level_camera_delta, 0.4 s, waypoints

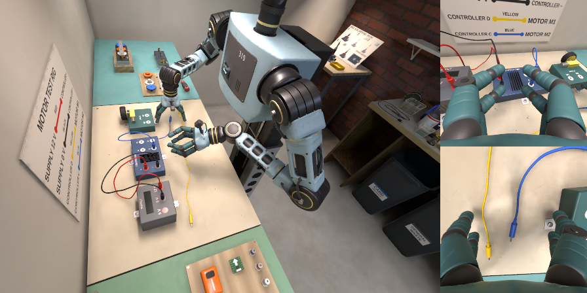R -125 665 751, 1 100 -3, -96 0 -29, 112, tips 19 -66 131, 19 65 131, -19 65 131, -19 -66 131. L -72 548 484, -94 33 -8, -12 -9 99, 25, tips 18 21 131, 19 -20 131, -19 -21 131, -19 21 131. Base. Camera 703, 14 74 66, 98 -18 0

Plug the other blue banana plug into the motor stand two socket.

R499504498500512500476t500516500i500485500m500486500r500514500 L500500500500500500501t500500499i500500500m500500500r500500500 B500500500
